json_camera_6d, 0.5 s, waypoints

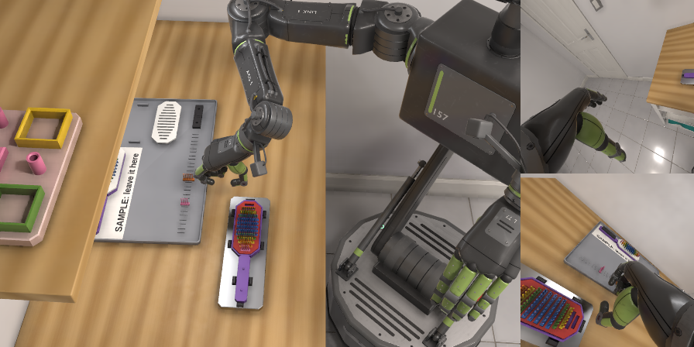R -81 25 1277, 1 62 79, -100 -4 5, 20, tips 17 22 107, 17 71 108, 6 43 74, -10 41 66, -22 39 59. L 287 140 819, 1 61 79, 70 -57 43, 96, tips 15 12 123, 21 -106 124, 4 -106 125, -13 -107 122, -28 -104 102. Base. Camera 1087, -1 -61 -79
{"right": {"position": [-0.081, 0.025, 1.277], "rotation": [-0.062, 0.786, -0.614, -0.998, -0.043, 0.046], "gripper": 0.020, "thumb": [0.017, 0.022, 0.107], "index": [0.017, 0.071, 0.108], "middle": [0.006, 0.043, 0.074], "ring": [-0.010, 0.041, 0.066], "little": [-0.022, 0.039, 0.059]}, "left": {"position": [0.287, 0.140, 0.819], "rotation": [-0.712, -0.550, 0.437, 0.702, -0.568, 0.429], "gripper": 0.096, "thumb": [0.015, 0.012, 0.123], "index": [0.021, -0.106, 0.124], "middle": [0.004, -0.106, 0.125], "ring": [-0.013, -0.107, 0.122], "little": [-0.028, -0.104, 0.102]}, "base": [0.000, 0.000, 0.000]}

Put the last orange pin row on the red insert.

{"right": {"position": [-0.164, -0.011, 1.330], "rotation": [-0.056, 0.786, -0.615, -0.998, -0.039, 0.041], "gripper": 0.020, "thumb": [0.016, 0.023, 0.107], "index": [0.018, 0.070, 0.108], "middle": [0.006, 0.043, 0.074], "ring": [-0.010, 0.041, 0.065], "little": [-0.022, 0.039, 0.059]}, "left": {"position": [0.286, 0.140, 0.819], "rotation": [-0.712, -0.549, 0.437, 0.702, -0.569, 0.428], "gripper": 0.096, "thumb": [0.015, 0.012, 0.123], "index": [0.021, -0.106, 0.124], "middle": [0.004, -0.106, 0.125], "ring": [-0.013, -0.107, 0.122], "little": [-0.028, -0.104, 0.102]}, "base": [0.000, 0.000, 0.000]}
